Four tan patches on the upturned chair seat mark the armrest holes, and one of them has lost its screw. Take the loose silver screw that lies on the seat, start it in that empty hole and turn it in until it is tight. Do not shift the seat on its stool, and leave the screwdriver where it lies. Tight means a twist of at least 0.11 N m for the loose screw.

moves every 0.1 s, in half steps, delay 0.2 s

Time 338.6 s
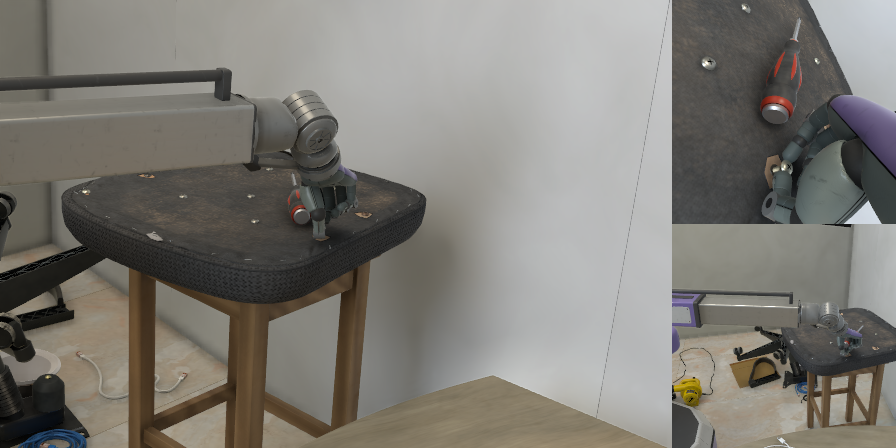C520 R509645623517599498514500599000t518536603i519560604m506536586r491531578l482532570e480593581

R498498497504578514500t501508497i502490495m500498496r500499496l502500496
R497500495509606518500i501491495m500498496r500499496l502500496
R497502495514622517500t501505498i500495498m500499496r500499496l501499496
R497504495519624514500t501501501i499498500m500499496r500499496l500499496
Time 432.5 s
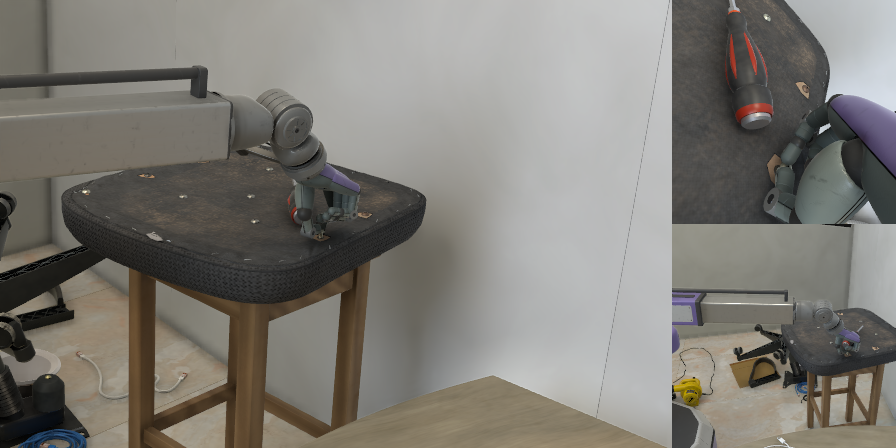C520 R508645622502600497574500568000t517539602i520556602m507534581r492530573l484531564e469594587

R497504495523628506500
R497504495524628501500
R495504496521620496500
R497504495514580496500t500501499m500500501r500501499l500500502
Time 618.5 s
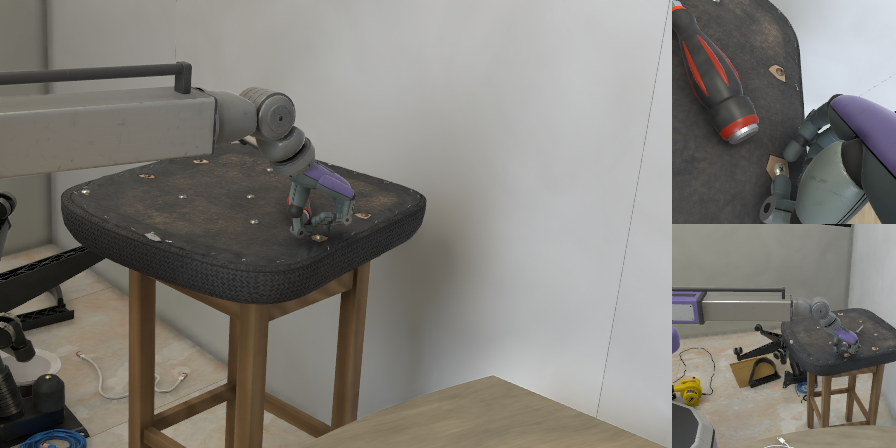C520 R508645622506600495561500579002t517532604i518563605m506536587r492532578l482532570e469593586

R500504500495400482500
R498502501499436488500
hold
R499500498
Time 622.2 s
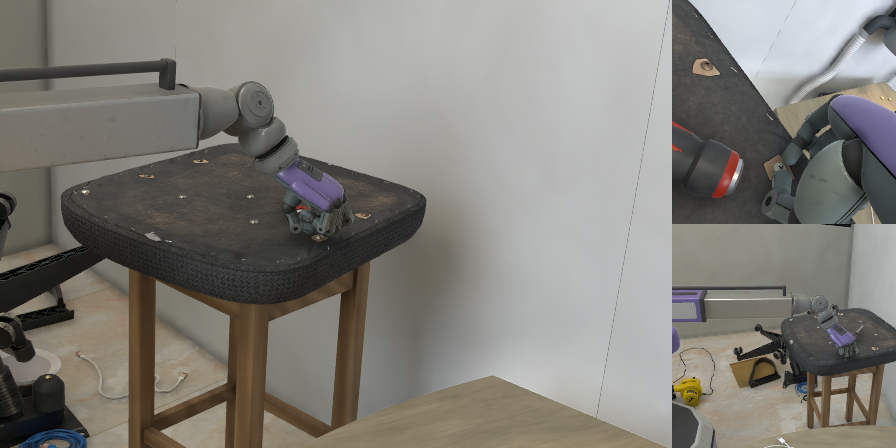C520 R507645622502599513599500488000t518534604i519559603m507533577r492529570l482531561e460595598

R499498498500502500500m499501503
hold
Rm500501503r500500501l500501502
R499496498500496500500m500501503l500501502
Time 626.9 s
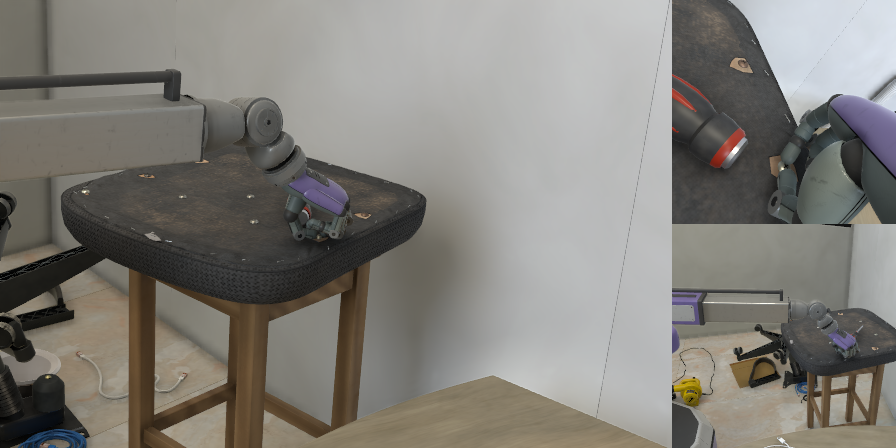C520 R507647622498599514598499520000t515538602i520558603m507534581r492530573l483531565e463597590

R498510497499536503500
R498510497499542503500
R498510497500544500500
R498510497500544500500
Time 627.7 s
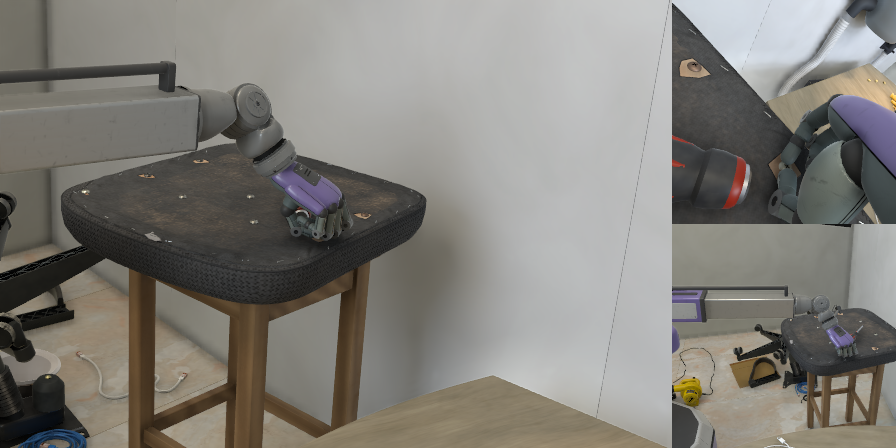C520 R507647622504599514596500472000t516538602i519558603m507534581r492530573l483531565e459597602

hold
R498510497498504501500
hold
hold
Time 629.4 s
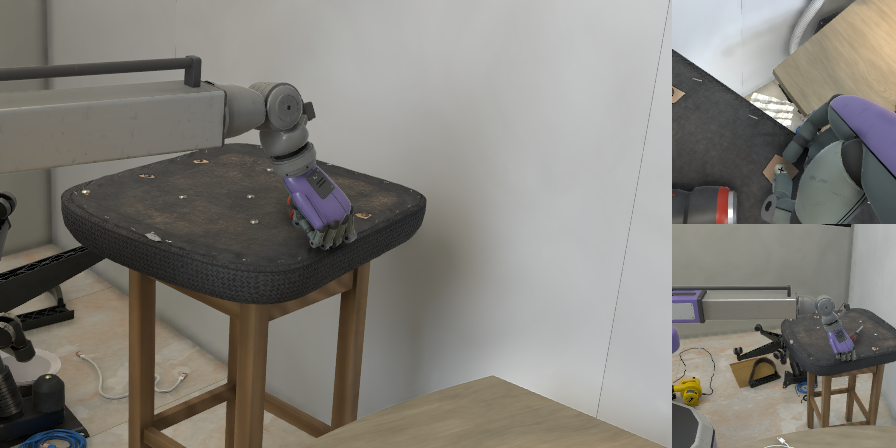C520 R508646622482587546584538461000t517534604i519561604m507535584r491531577l481532569e471592591

R499500498515508519500l501500501
Rm500501501
R497504499m500502502
hold
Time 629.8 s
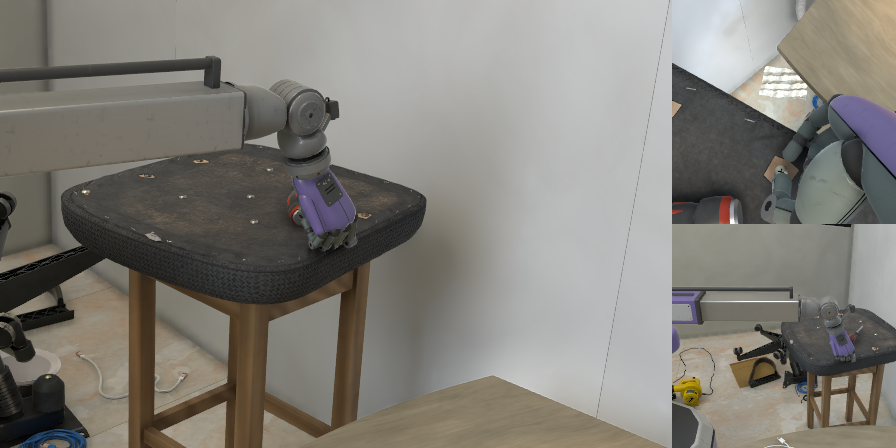C520 R508644623475579557576552461000t517534604i519562605m506535585r491531577l482532569e477591587

hold
R496498501500496500500t500496500i499503500l500500501
R494492502498486497500t500493500i499506500m500502503
R495486503491466487500t500490501i499509501m500502503
R497480502483444475500t499490502i498511500m500501501r500500501
R498480501474422464500t499490503i498511501m500500499
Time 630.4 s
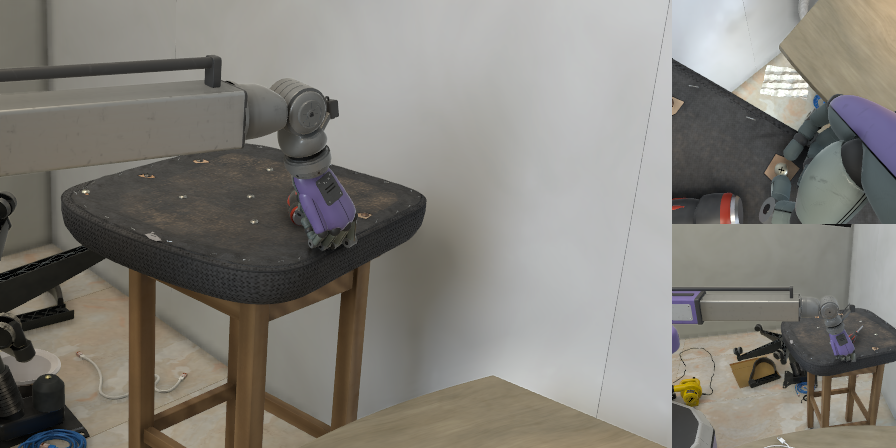C520 R507644623473580554579550465008t517529604i518567605m506537587r491531578l482532570e476590588

R498484501468410456500t499492502i499508501m500499499l501501501
R498486501464404447500i499505501
R497486502467402443500r500500499
R497488502478398450500r500500499
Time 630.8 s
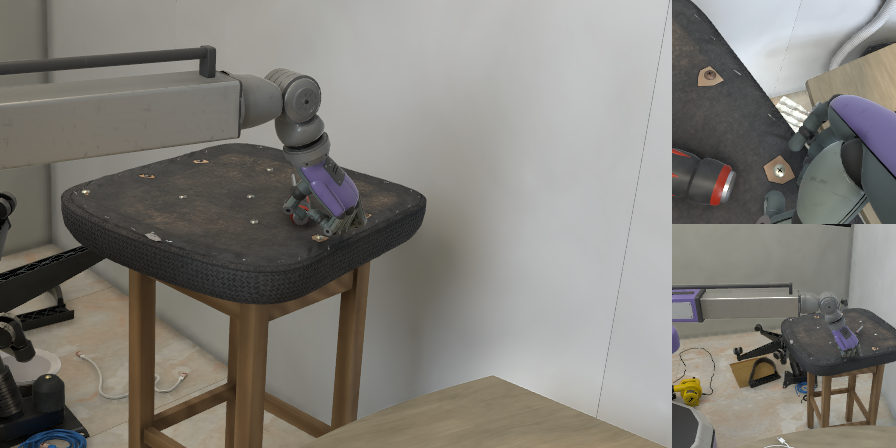C520 R507641622474594523597525506026t516517607i516579606m506537587r491531579l482532570e472587590

R497492499489396462500
R501494497497402478500
R502496499502414492500
R500498500502436499500
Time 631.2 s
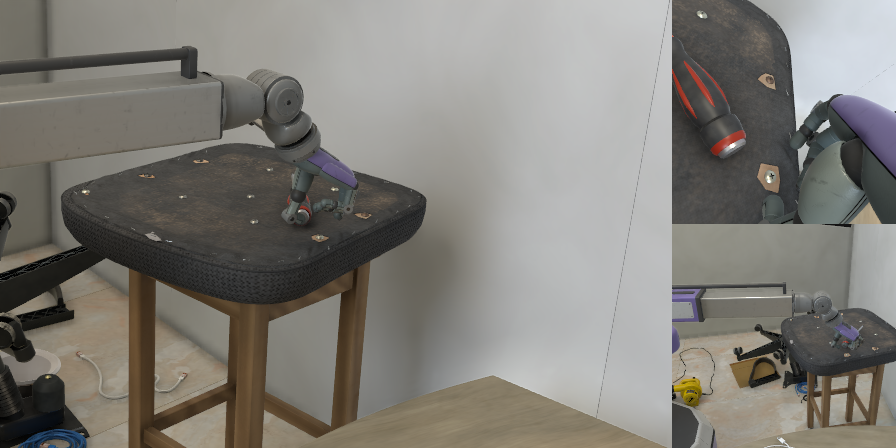C520 R508639622499600500575501566027t516516607i516580606m506536587r491531579l482532570e471589584

R500498500501456502500
R499498498501478502500
hold
R499498498
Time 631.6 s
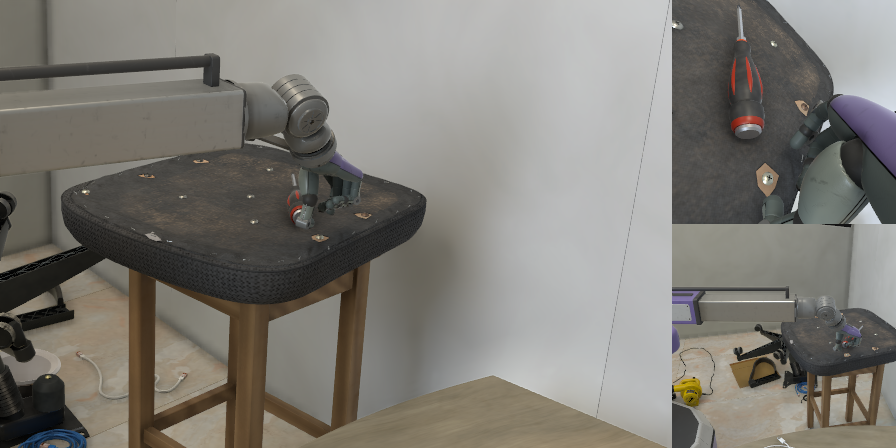C520 R508639622501600500542500591027t516516607i516580606m506536587r491531579l482532570e478589581

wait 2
Rt500499501i500501502
Rt500495506i499506508
Rt502488512i499515512
Rt500480513i500519510
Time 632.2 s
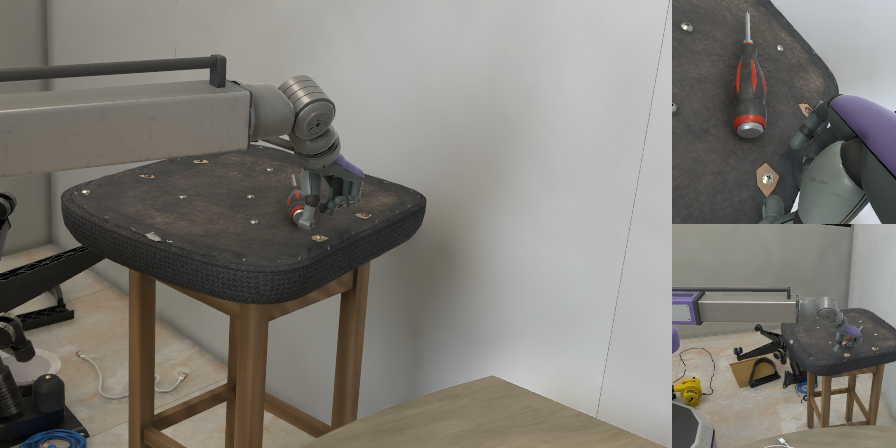C520 R508639622500600500542500591028t516515608i516581608m506536587r491531579l482532570e479589581

Rt497480509i501515505
Rt500487503i501508500
Rt501493500
Rt500498500
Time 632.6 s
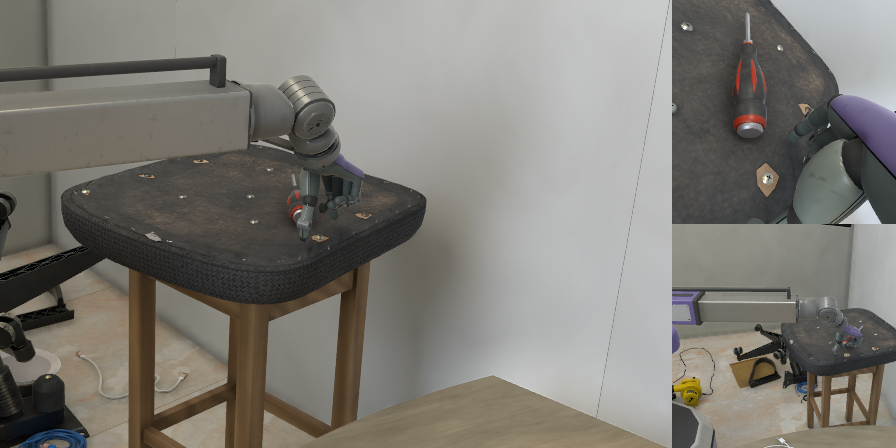C520 R508639622500600500542500591062t515492622i516602619m506536587r491531579l482532570e479589581

hold
Rt499505500i500497501
Rt500509500i500494502
Rt500511500i500491503
Rt500511500i500490502
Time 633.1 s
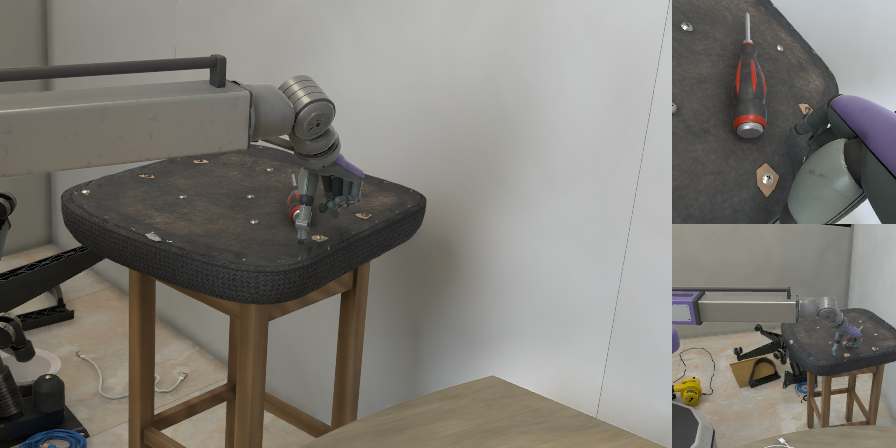C520 R508639622500600500542500591061t515493622i516601619m506536587r491531579l482532570e479589581

Rt499511500i499490502
Rt499511500i499490502
Rt500509500
Rt500507500i500492501
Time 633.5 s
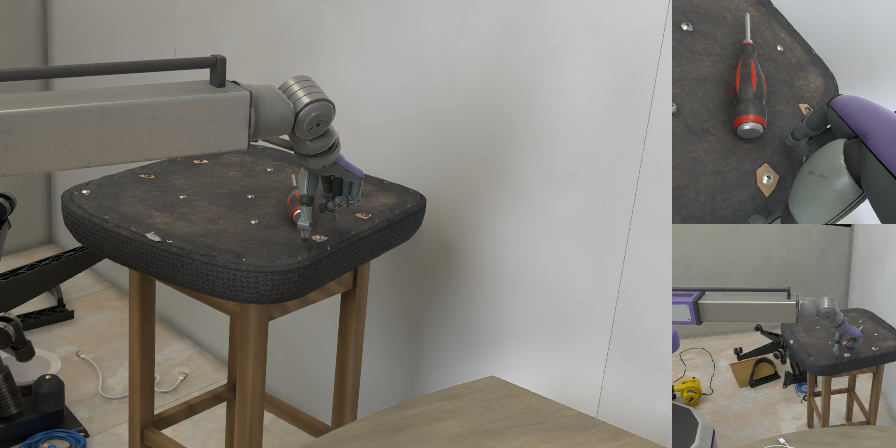C520 R508639622500600500542500591041t515507622i515589622m506536587r491531579l482532570e479589581

Rt500505500i500491500
Rt500504500i500490500
Rt500505500i500491500
Rt500506500i500492500
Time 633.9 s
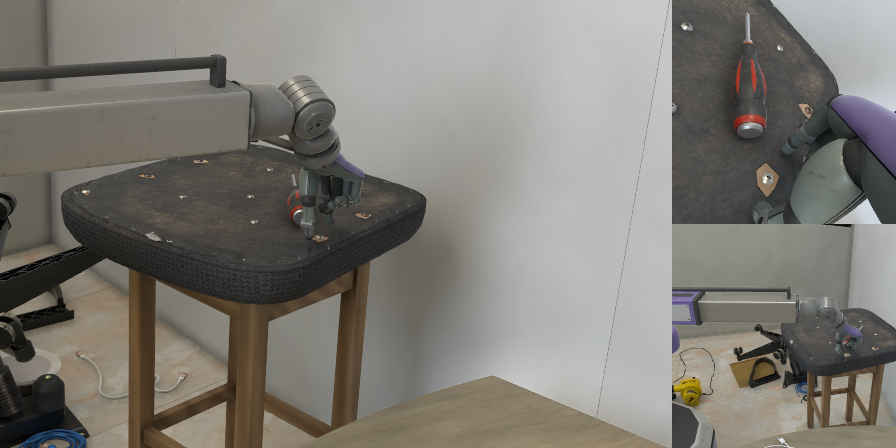C520 R508639622500600500542500591025t515516622i515577623m506536587r491531579l482532570e479589581

Rt500507500i500491500
Rt500506500i500493500
Rt500507499i501494499
Rt500509500
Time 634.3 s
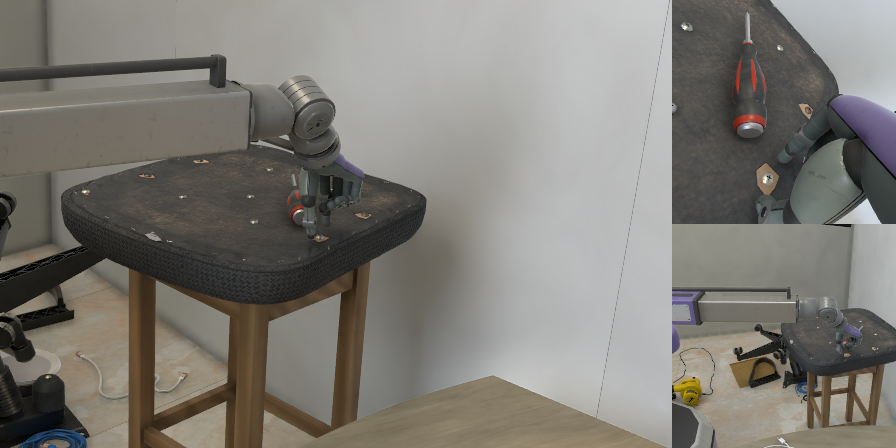C520 R508639622500600500542500591015t515522622i515568623m506536587r491531579l482532570e479589581

Rt500504500
Rt500504500i500501500
Rt500503500i499503501
hold
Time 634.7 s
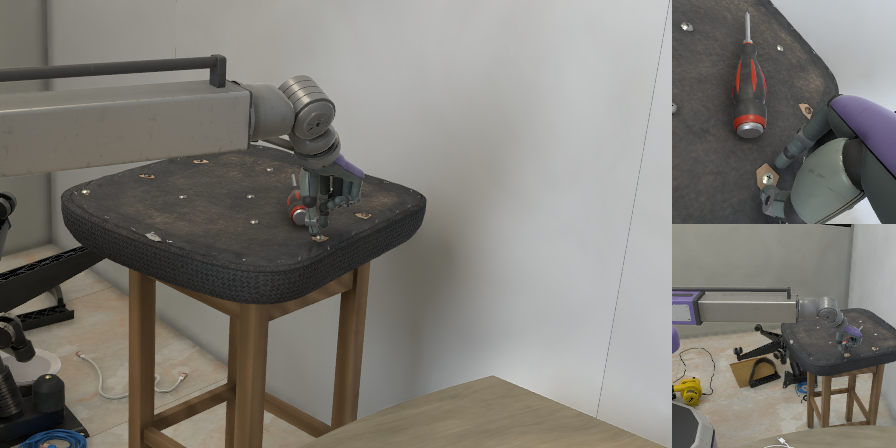C520 R508639622500600500542500591005t515530622i516563622m506536587r491531579l482532570e479589581

Ri500501500
Ri501497500
Rt501507498i501494499m500500499r500500498
Rt499500500i500503500m500500499r500500499
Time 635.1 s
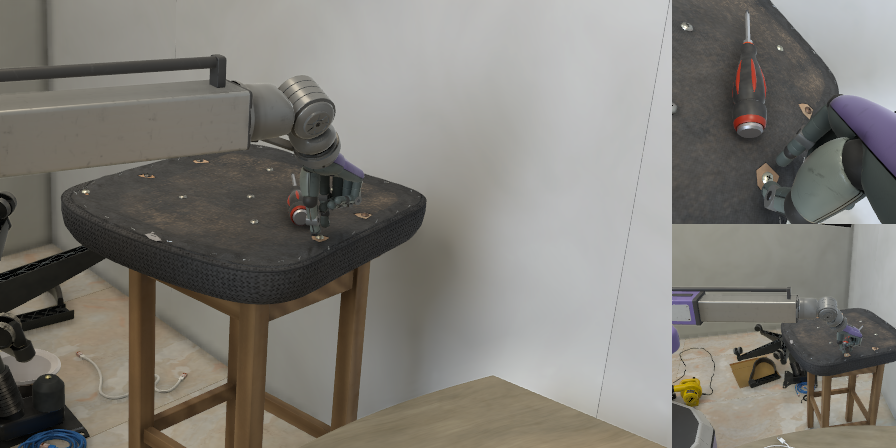C520 R508639622500600500542500591002t515533622i516564622m506536587r491531579l482532570e479589581

Rt499499500i499501500m499500500
Rt500503499i500499500m500499500
Rt502517493i502483496m500499497r500499496l501499498
Rt504529485i505470489m501498496l501499496
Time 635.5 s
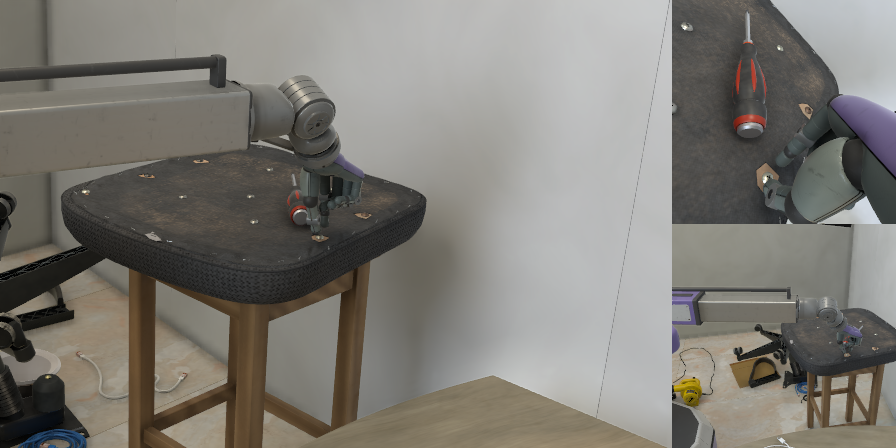C520 R508639622500600500542500591001t515534622i515564622m506536587r491532578l482532570e479589581

Rt499493502i499505501m500501501r500499500l500500501
Rt499493503i499505501r500500502
Rt498488504i498509502l500501502
Rt499494502i499504501m500500501l500501502
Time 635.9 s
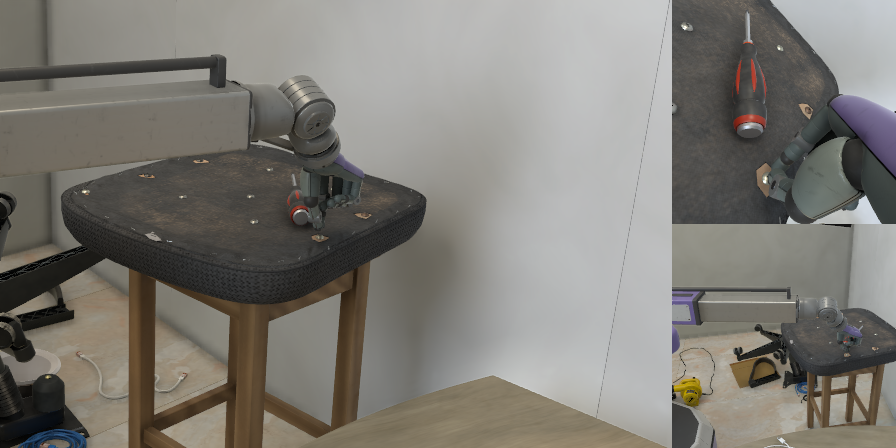C520 R508639622500600500542500591000t516539620i516559622m506536586r491531578l482532569e479589581

Rt500496501
hold
hold
hold
R499498498
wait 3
R499500498
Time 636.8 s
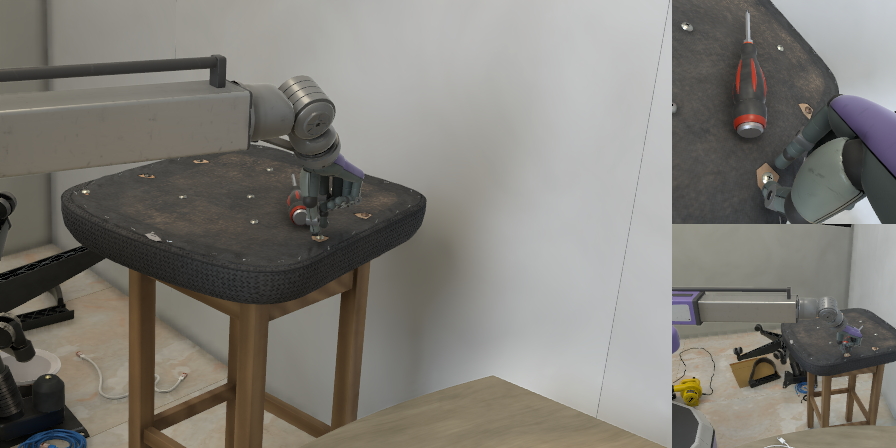C520 R508640622500600500542500591002t515533622i516563622m506536587r491531579l482532571e479589581

hold
hold
R498498501
hold
hold
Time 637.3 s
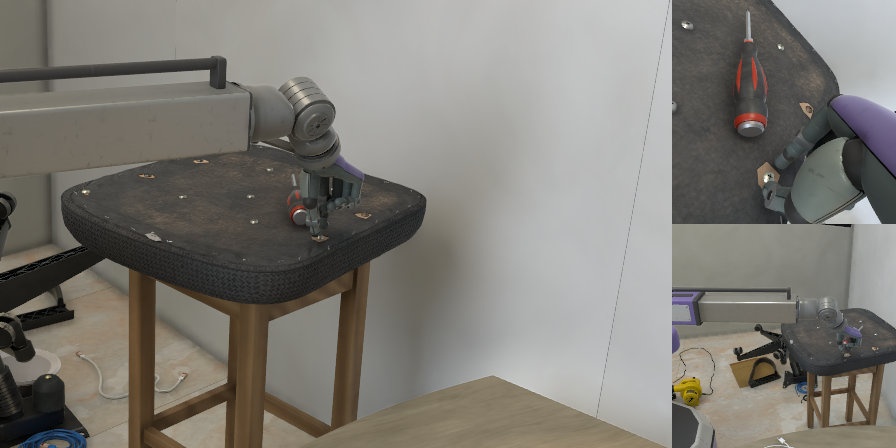C520 R508640622500600500542500591002t515533622i516563622m506536587r491531579l482532571e479589581

R499500498
hold
hold
R499498498
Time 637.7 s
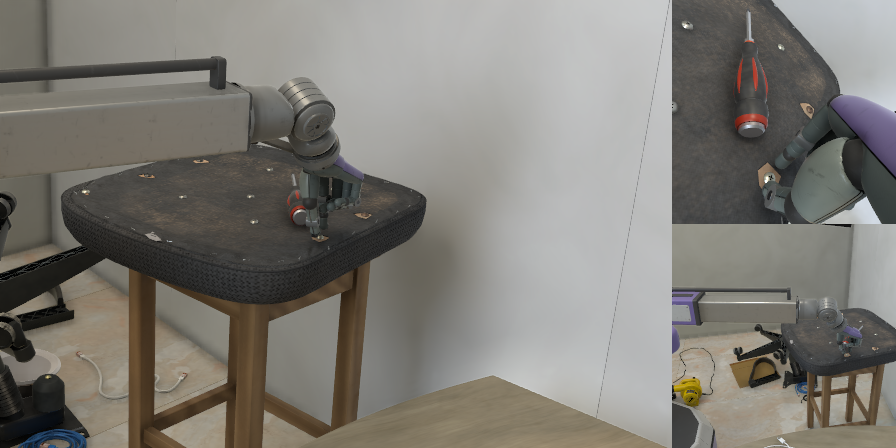C520 R508640622500600500542500591002t515533622i516563622m506536587r491531579l482532571e479590581

R499500498
hold
R499500498
hold
R499500498
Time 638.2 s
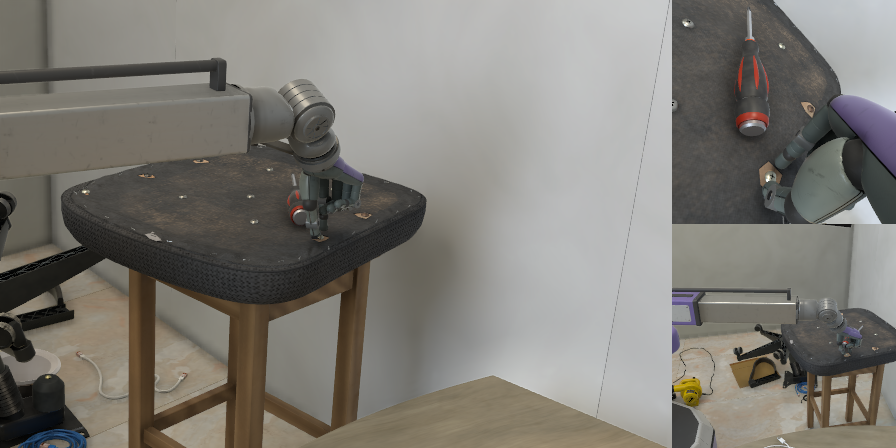C520 R508641622500600500542500591002t515533622i516563622m506536587r491531579l482532571e479590581

R497500499
hold
hold
R500498500
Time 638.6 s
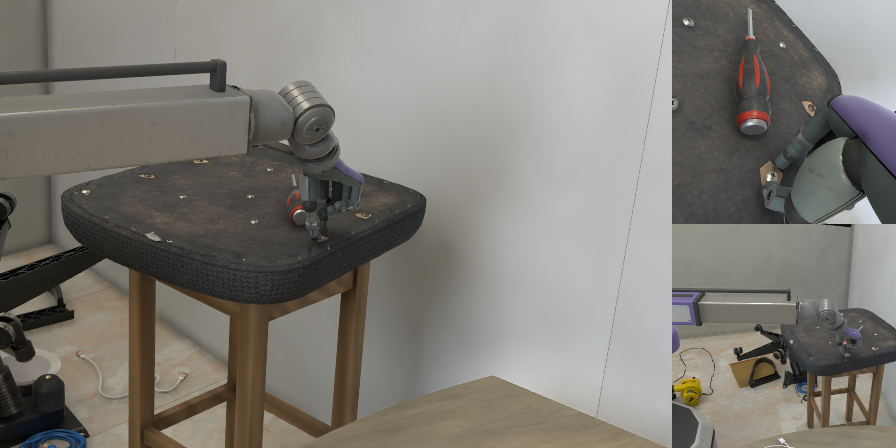C520 R508641622500600500542500591002t515533622i516563622m506536587r491531579l482532571e479590581

hold
hold
R499500498
R499504498
R499504498
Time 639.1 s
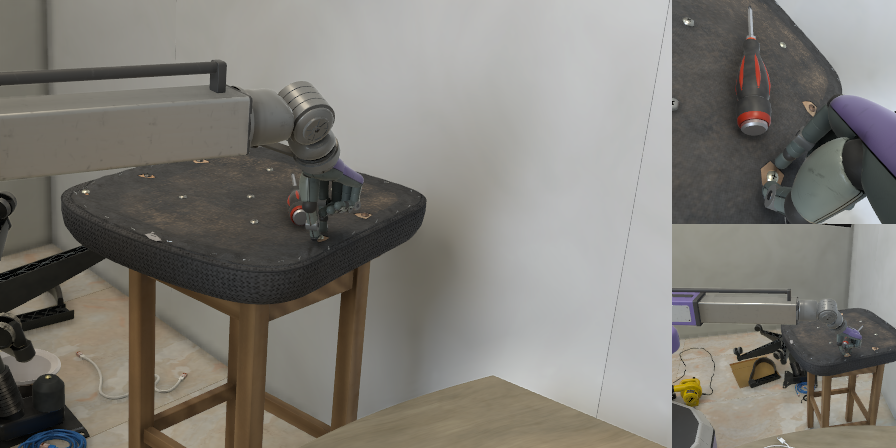C520 R508642622500600500542500591002t515533622i516563622m506536587r491531579l482532571e479591581

R499504498
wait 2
Rt500503500i501497499
Rt500504500i501495499
Ri500497499
Rt500504500i499504501
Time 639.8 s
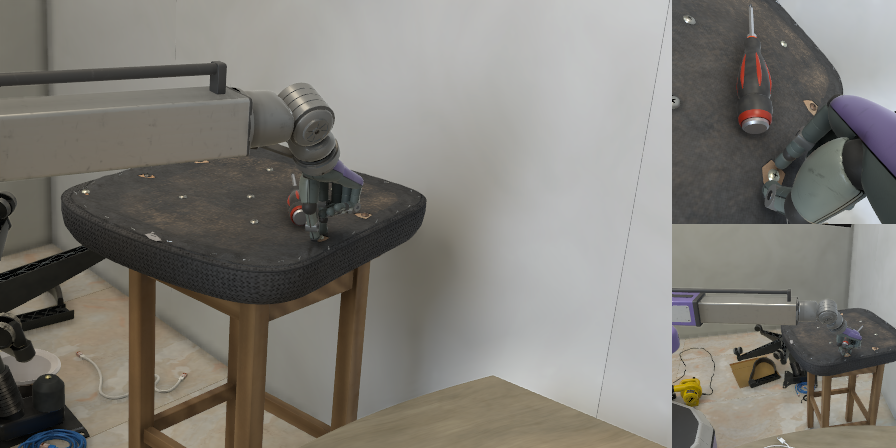C520 R508642622500600500542500591000t515533622i516561622m506536587r491531579l482532571e479591581

Rt500505500
hold
Rt500506500i500499500
Rt500506499i501496499
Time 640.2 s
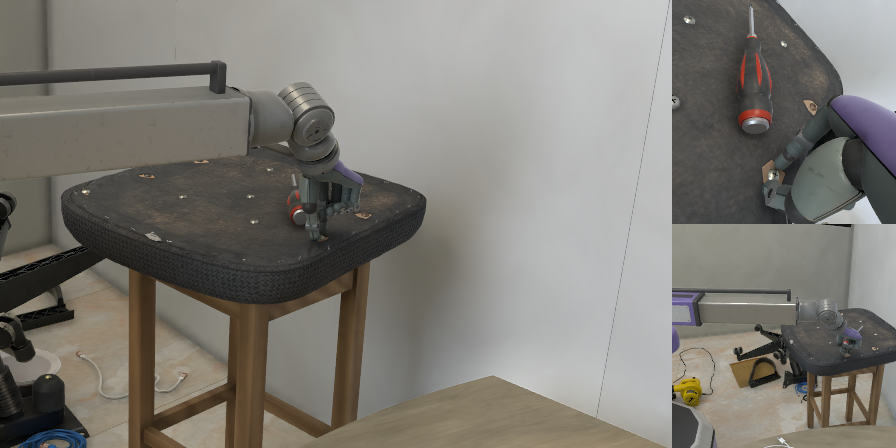C520 R508642622500600500542500591000t515535622i516563622m506536587r491531579l482532571e479591581

Ri501495499
Rt500505500
Ri499504501
Rt500505500
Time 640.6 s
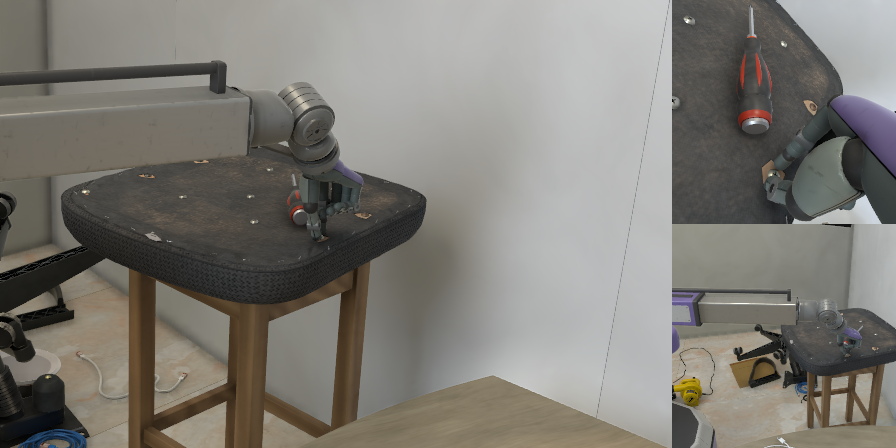C520 R508642622500600500542500591000t515539623i516559622m506537587r491531579l482532571e479591581

Ri500503500
Ri501498500
Ri500499500
Ri500502501
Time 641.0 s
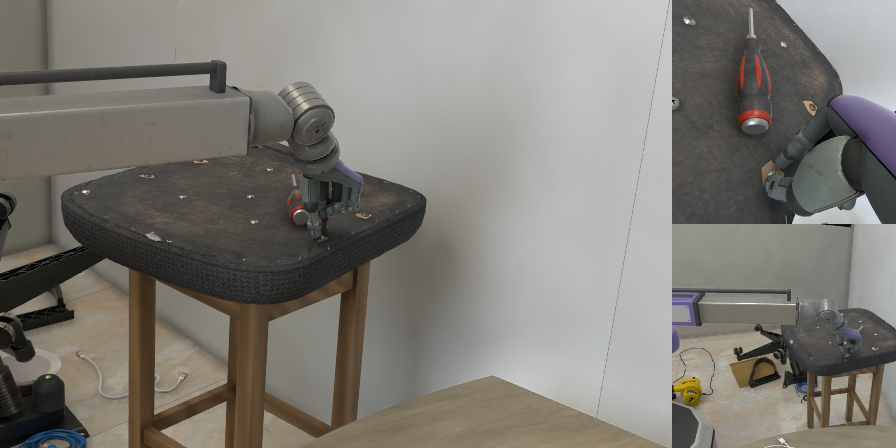C520 R508642622500600500542500591000t515540623i516562622m506537587r491531579l482532571e479591581

Ri499500500
Ri501496499
hold
hold
Ri499504501
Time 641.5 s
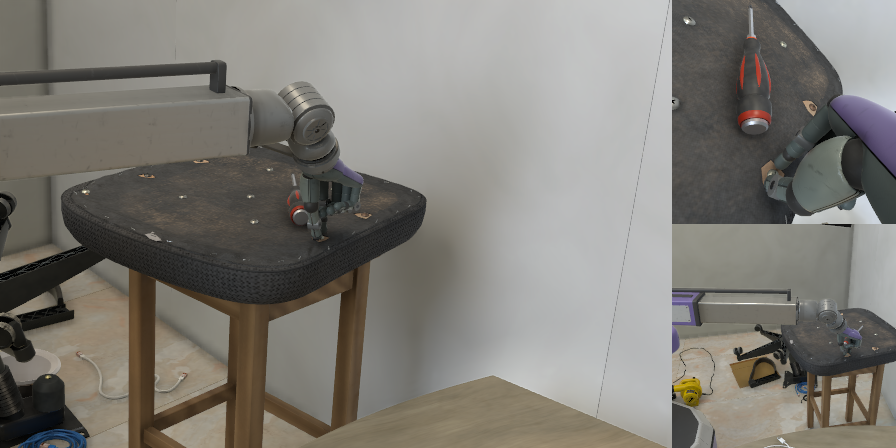C520 R508642622500600500542500591000t515540623i517559622m506537587r491531579l482532571e479591581

Ri499506501
Ri499504501
Ri500499500
Ri500496499
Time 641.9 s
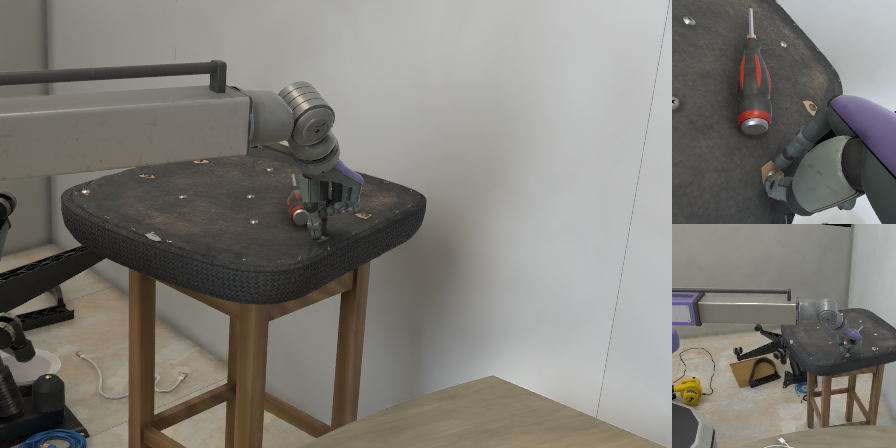C520 R508642622500600500542500591000t515540623i516564622m506537587r491531579l482532571e479591581

Ri501495499
hold
Ri500503501
Ri499504501
hold
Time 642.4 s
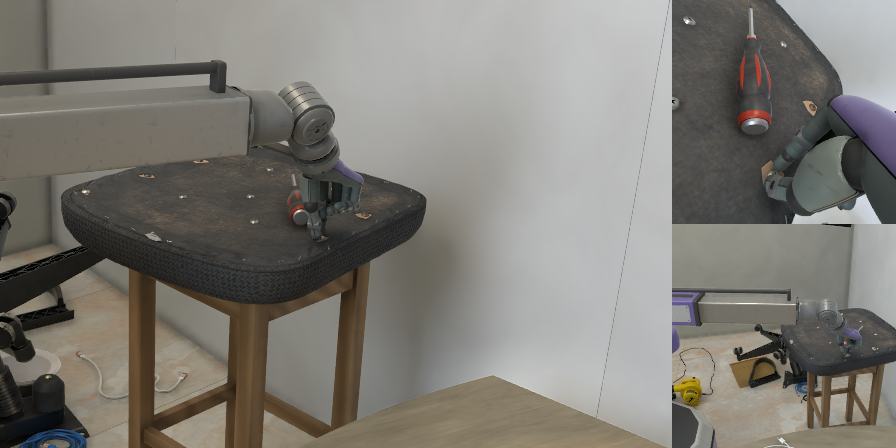C520 R508642622500600500542500591000t515540623i516561622m506537587r491531579l482532571e479591581

Ri500498500
Ri501496499
Ri501495499
hold
Ri499504501
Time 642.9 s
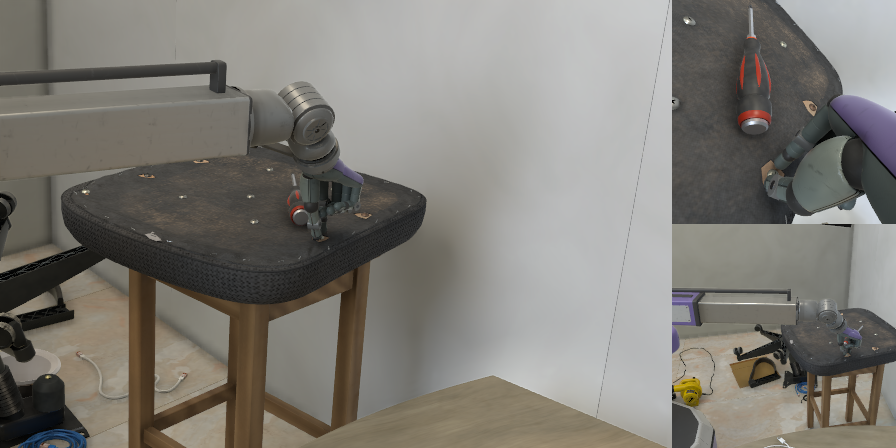C520 R508642622500600500542500591000t515540623i517560622m506537587r491531579l482532571e479591581

Ri499504501
Ri499500500
Ri501496499
hold
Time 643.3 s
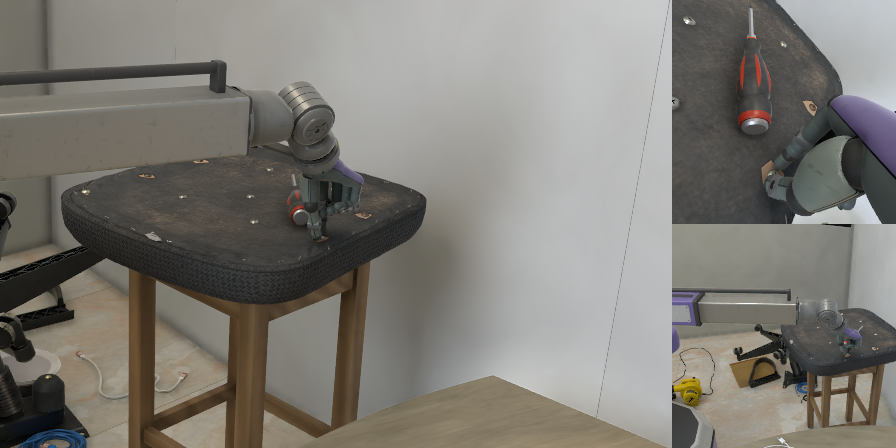C520 R508642622500600500542500591000t515540623i516561622m506537587r491531579l482532571e479591581

Ri501497499
Ri499503501
Ri499507502
R500508500i499506501
R500510500i499500500
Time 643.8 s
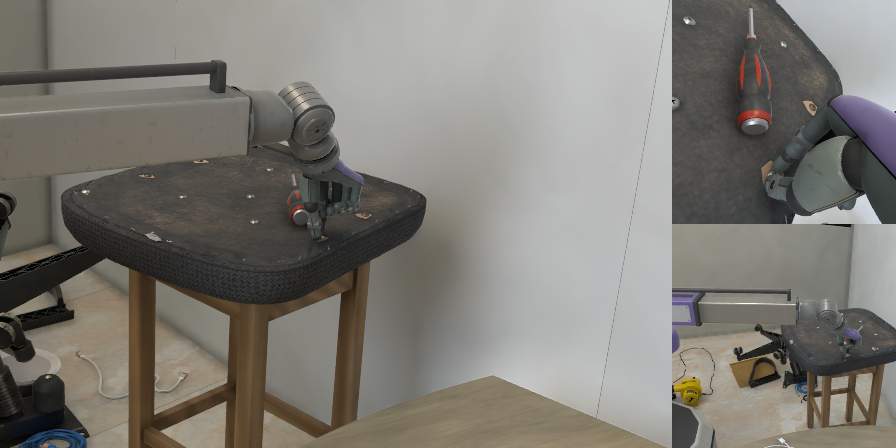C520 R508642622500600500542500591000t515540623i516560622m506537587r491531579l482532571e479591581

R499512498i500498500
Ri500501500
R500514500i500499500
Ri501496499
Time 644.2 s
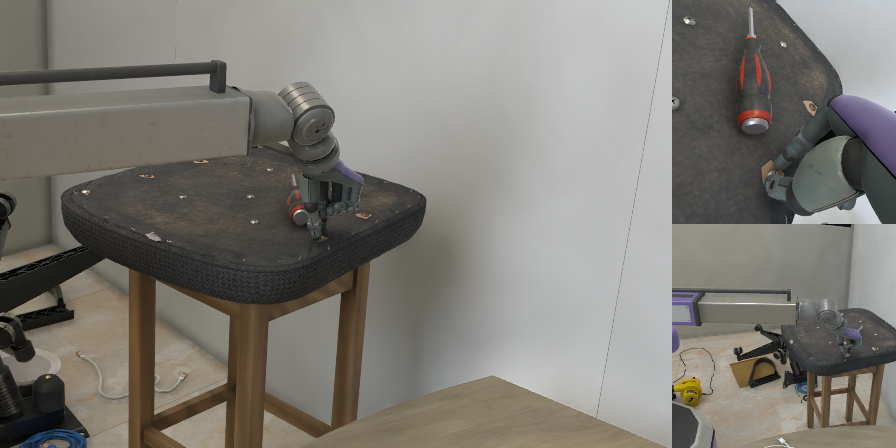C520 R508642622500600500542500591000t515540623i516562622m506537587r491531579l482532571e479591581

hold
hold
Ri499505501
R500516500i499506501
R500518500
